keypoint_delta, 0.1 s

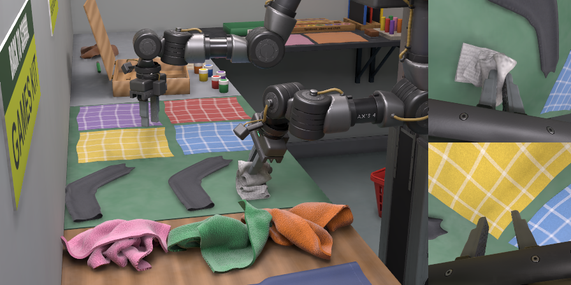R -181 554 1706, -1 100 0, 48 1 88, 36. L 81 573 1407, -30 87 39, -25 -47 85, 10. Base. Camera 1437, 0 34 94, 100 1 0

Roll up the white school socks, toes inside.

R500500500 L506510480496492509494491519 B500500500
